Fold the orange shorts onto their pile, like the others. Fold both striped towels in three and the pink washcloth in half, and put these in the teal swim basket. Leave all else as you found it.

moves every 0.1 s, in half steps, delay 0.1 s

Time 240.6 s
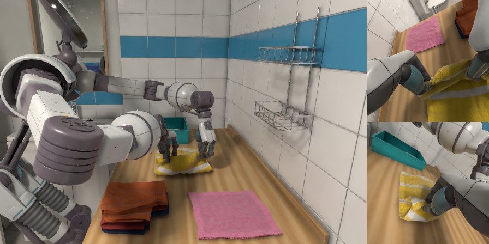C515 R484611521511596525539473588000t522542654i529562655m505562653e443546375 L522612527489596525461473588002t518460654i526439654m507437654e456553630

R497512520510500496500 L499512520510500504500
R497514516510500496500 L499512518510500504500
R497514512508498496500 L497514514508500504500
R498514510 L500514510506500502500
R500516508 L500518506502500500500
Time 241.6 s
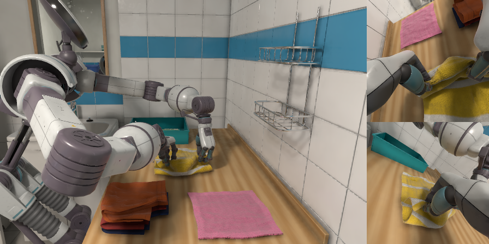C515 R483619527513594530537467587000t522542654i529562655m505562653e445554378 L521620533487594531462467586002t518460654i526439654m507437654e456554631

L500514502
R500504500 L500506500
hold
hold
hold
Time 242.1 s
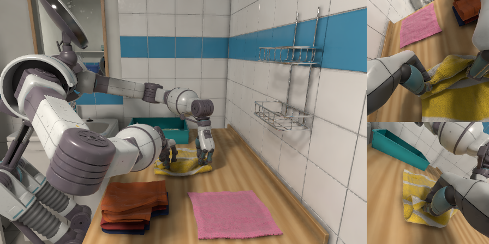C515 R483622528512595528538469587000t522542654i529562655m505562653e447554379 L522623534487595528461469587002t518460654i526439654m507437654e454557632

R500502500496500502500 L500500500496500498500
R500502498492498504500 L500502498492502498500
R502502498488498503500 L500502498488502495500
R504502496486498505500 L500504496486502495500e487510517
R502504496484498507500 L500506496484502493500
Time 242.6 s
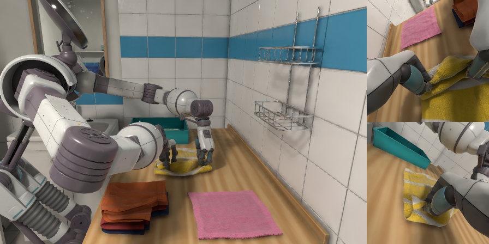C515 R484622527510597524537474589000t522542654i529562655m505562653e448553380 L522623533489597524462474589002t518460654i526439654m507437654e453559634

R502504494484496507500 L500506494484504493500
R502506494482496507500 L500506494482504493500
R504504494482496507500 L500506494482504493500
R502504496484498507500 L500506496482504493500
R502504496484498505500 L500506496484502493500
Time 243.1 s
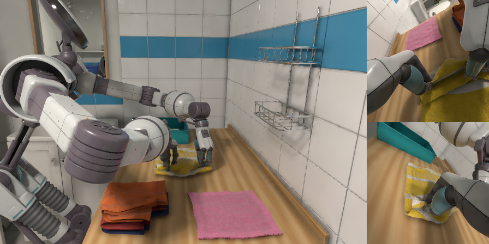C515 R484623525504599510536489593000t522542654i529562654m505562653e454550384 L522624531495599510463489592002t518460654i526439654m507437654e448563639

R500504496486498505500 L500506496488502493500
R502502496490498504500 L500502496490502496500
R502500498494498502500 L500502498
R500500498
hold
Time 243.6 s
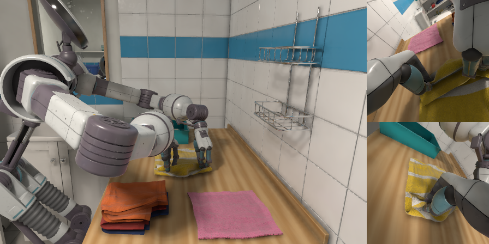C515 R484624524500600500534500594000t522542654i529562654m505561653e458548388 L522625530500600501464499593002t518460654i526439654m507437655e445568642

hold
R500502500t502526491i500487495m501499499 Lt505475492i503514494m500504497
Rt500502498i501510502m500518503 Lt504498498i503493501m499487500
Rt499474500i500538503m500533503 L500502500t503523500i503463502m499464502
Rt500469500i499545500m500536501 Lt502534500i501457501m500461501
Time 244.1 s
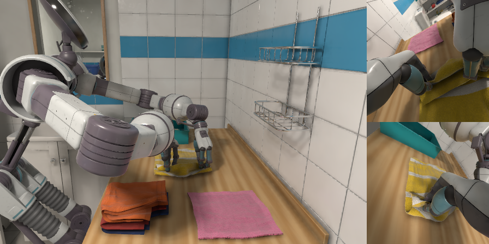C515 R484624524500600500534500594007t521542653i531567656m506572655e459548388 L522625530500600501464499593007t520459653i529434655m506429654e445568641

Rt500468499i499531498 Lt501532500i501468499m500475499
Rt500484499i500515497m500516499 Lt500515500i500484498m500485498
Ri500504498 Lt500504500
Rt500499500m500506500 Lm500496500
hold
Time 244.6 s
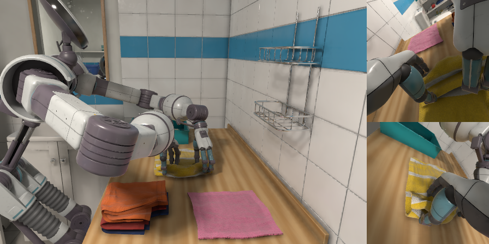C515 R484624524500600500534500594080t521507653i530608654m506607655e459548388 L522626530500600501465499593080t521492654i530392655m506391654e445568641

hold
hold
L500500500498500498500
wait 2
R500502500
hold
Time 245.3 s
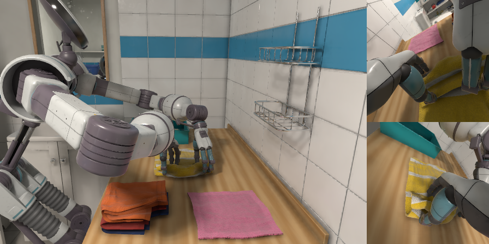C515 R484624524500600500534500594080t521508653i530608654m506608655e459548388 L522626530500600500464500593080t521492654i530392655m506391655e444569642

L500502500
hold
R500500502
R500500502500500502500 L500500502
hold
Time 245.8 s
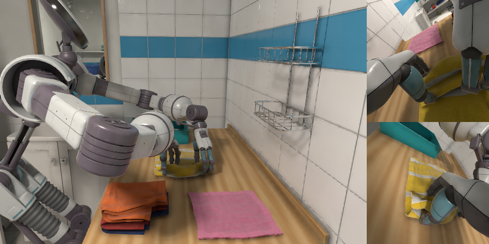C515 R484624524500600500534500594080t521508653i530608654m506608655e459549388 L522626530500600500465500593080t521492654i530392655m506391655e444569642

hold
R500500502
L498500502
hold
R500500502 L500500502
L500500502
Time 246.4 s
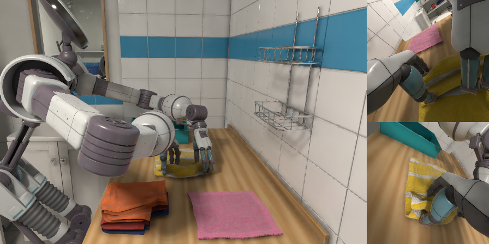C515 R484624524499600500534500594080t521508653i530608654m506608655e459549388 L522626530500600500465500593080t521492654i530392655m506391655e444569642

R500500502
R500500504 L500500504
L500500504
R498500504 L500500504
R498500504 L500500504
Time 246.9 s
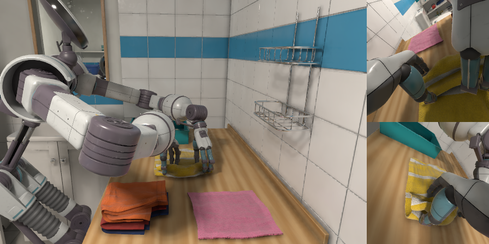C515 R484624525499600500534500594080t521508653i530608654m506608655e460549389 L522626531500600500465500593080t521492654i530392655m506391655e444569643

R500500506 L500498504
R500500504 L500498506
R500498504
R498498504 L500498506
R500494506 L500494504
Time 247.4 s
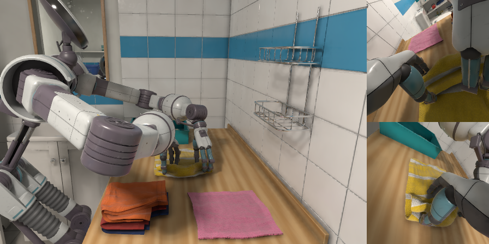C515 R484624526499600500534500594080t521508653i530608654m506608655e460549390 L522626532500600500465500593080t521492654i530392655m506391655e443569643

R498490504 L500490506
R498484504 L500486504
R498482504e504488502 L500482506
R498480508e508484504 L500478506
R498478510e508488504 L502478508
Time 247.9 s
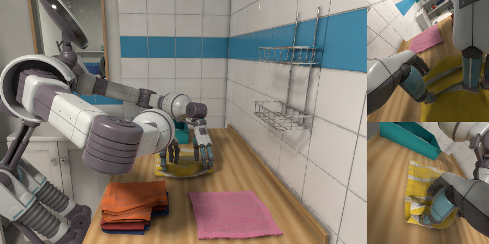C515 R483622527499600500534500594080t521508653i530608654m506608655e461548390 L522623533500600500465501593080t521492654i530392655m506391655e443567645

R497478512 L501480512
R497476514 L501476514
R495474518 L501474516
R493472522 L499472520e497478514
R493470524 L501470522
